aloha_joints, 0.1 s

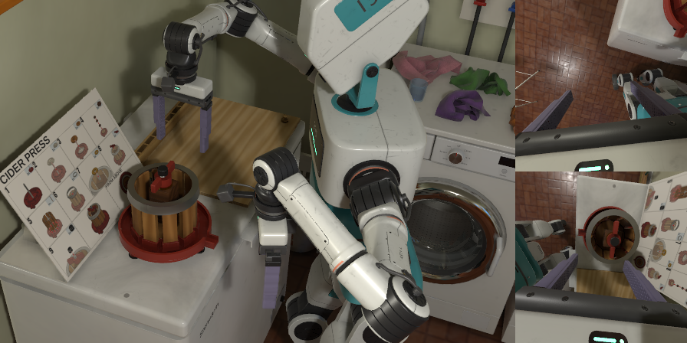R joints 116 18 -87 83 -67 102 4, 445 -51 295, 1 1 -100, 90 -43 1, 100. L joints 153 82 -117 130 -60 111 -128, 270 340 259, 0 0 -100, 0 -100 0, 128. Torso joints 373. Base. Camera 377 1271 1243, -6 -78 -62, -100 5 5
[2.672, 1.430, -2.041, 2.266, -1.041, 1.945, -2.237, 1.00, 2.022, 0.310, -1.525, 1.455, -1.164, 1.785, 0.077, 0.78, 0.373, 0.000, 0.000, 0.000]

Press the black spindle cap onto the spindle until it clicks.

[2.672, 1.430, -2.040, 2.266, -1.042, 1.945, -2.237, 1.00, 2.049, 0.417, -1.488, 1.655, -1.103, 1.792, 0.186, 0.78, 0.373, 0.000, 0.000, 0.000]
